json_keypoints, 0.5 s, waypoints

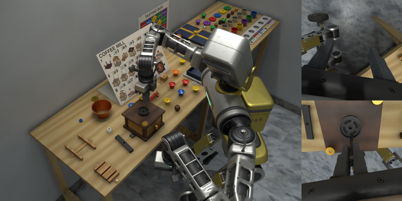R 352 -143 194, 0 0 -100, -58 -81 0, 7. L 301 260 183, 0 0 -100, 97 -26 0, 63. Base. Camera 430 829 1140, -7 -71 -70, -99 10 0
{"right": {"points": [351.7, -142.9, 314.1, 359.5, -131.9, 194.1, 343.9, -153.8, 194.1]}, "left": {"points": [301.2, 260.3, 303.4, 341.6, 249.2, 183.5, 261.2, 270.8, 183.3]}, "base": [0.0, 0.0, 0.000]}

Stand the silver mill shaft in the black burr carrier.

{"right": {"points": [362.8, -151.4, 312.9, 368.7, -143.2, 193.0, 357.0, -159.5, 192.9]}, "left": {"points": [301.1, 260.2, 303.4, 341.6, 249.2, 183.5, 261.1, 270.8, 183.3]}, "base": [-0.1, 0.0, 0.000]}
